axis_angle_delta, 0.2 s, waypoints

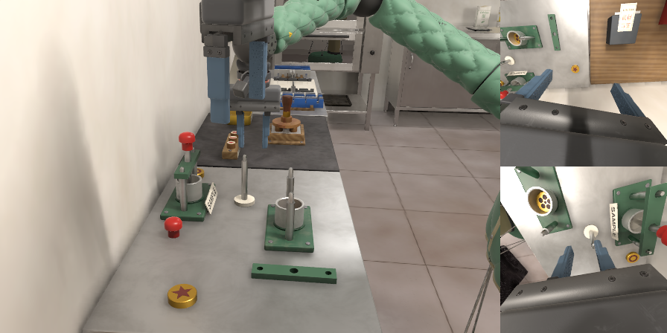R 684 125 160, 0 0 -100, 96 28 0, 40. L 566 498 351, 0 0 -100, 0 100 0, 110. Camera 360 1013 491, 32 -87 -38, -94 -35 1

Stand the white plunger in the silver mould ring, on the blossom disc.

right position: 2.2 -1.4 -1.1; rotation: -0.71 -0.61 -0.36 0.3
left position: 0.0 0.0 0.0; rotation: 0.63 -0.77 -0.10 0.1
